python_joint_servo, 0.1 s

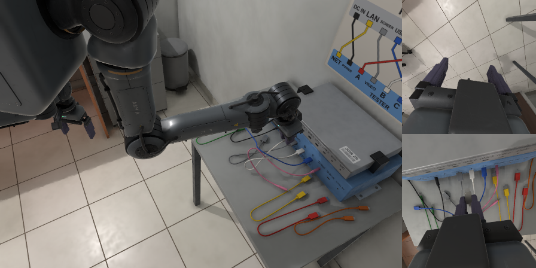R joints 0 -8 65 108 -6 -80 -7, 257 -612 922, 22 -28 -93, -80 -60 0, 15. L joints -23 13 -37 110 37 -82 2, 220 120 820, 0 0 -100, 0 -100 0, 94. Torso joints 576. Base. Camera -342 -443 1604, 63 12 -77, 19 -98 1
right.servo_j([0.008, -0.134, 1.133, 1.878, -0.102, -1.404, -0.121])
right.gripper.move(0.015)
left.servo_j([-0.408, 0.219, -0.653, 1.914, 0.643, -1.433, 0.041])
left.gripper.move(0.094)
torso.move(0.576)
base.move(0.000, 0.000, 0.000)

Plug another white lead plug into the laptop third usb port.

right.servo_j([0.075, -0.073, 1.233, 1.823, -0.145, -1.433, -0.179])
right.gripper.move(0.000)
